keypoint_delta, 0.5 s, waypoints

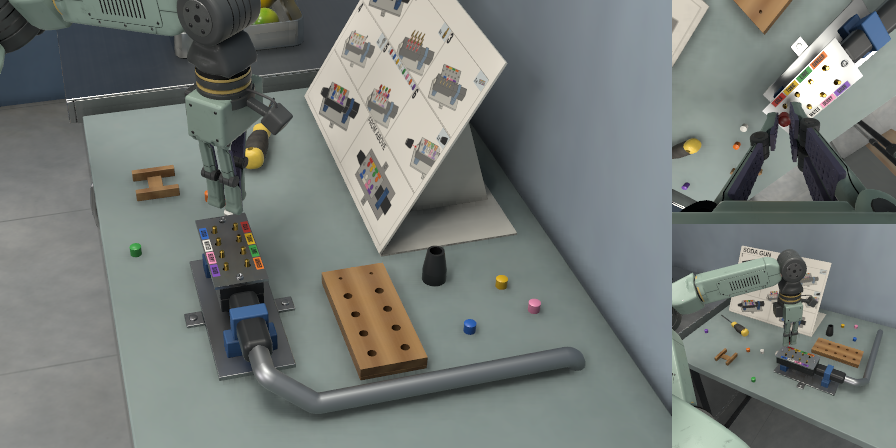R -125 781 1117, 0 100 0, -50 0 -86, 13. Camera 905, 0 60 80, 100 0 0

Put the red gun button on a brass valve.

R504515497494500487507500509
